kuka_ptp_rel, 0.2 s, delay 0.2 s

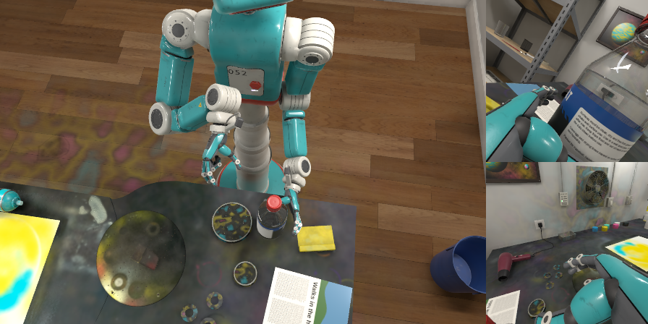R joints 44 13 -53 135 -10 -111 116, 343 -2 294, 60 56 -57, 69 -73 1, 55, tips 9 -2 82, 16 63 83, 4 63 82, -6 26 44, -14 26 39. L joints -5 -8 12 83 128 -25 -49, 372 123 100, 74 -68 0, -68 -74 -5, 63, tips 10 25 70, 14 -87 70, 2 -88 71, -9 -88 68, -21 -83 54. Torso joints 478. Camera 623 103 1022, -39 -9 -91, -16 99 -3

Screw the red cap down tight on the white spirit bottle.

R: PTP_REL {A1 0.02, A2 -0.02, A3 0.01, A4 0.03, A5 0.00, A6 -0.05, A7 -0.02}
L: PTP_REL {A1 -4.33, A2 3.99, A3 -1.38, A4 4.20, A5 4.71, A6 1.04, A7 0.11}
L: SET_little({little_x 0.5, little_y -0.2, little_z -1.4})
